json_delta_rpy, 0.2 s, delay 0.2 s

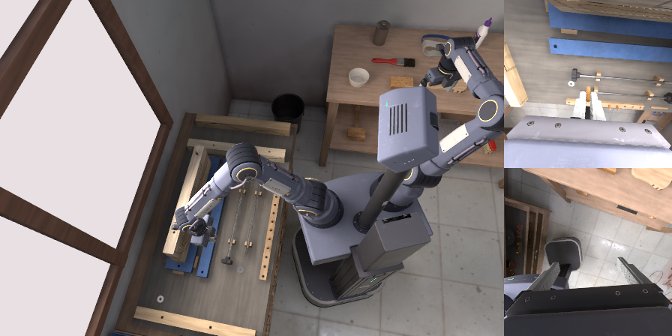R 355 -371 400, 0 0 -100, 0 -100 0, 110. L 40 588 213, -8 -20 -98, 92 -38 0, 8. Base. Camera -368 391 1517, 46 -1 -89, -20 -98 -9

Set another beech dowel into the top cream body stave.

{"left": {"position": {"x": 16.7, "y": 39.5, "z": 16.5}, "grip": 0.00}}
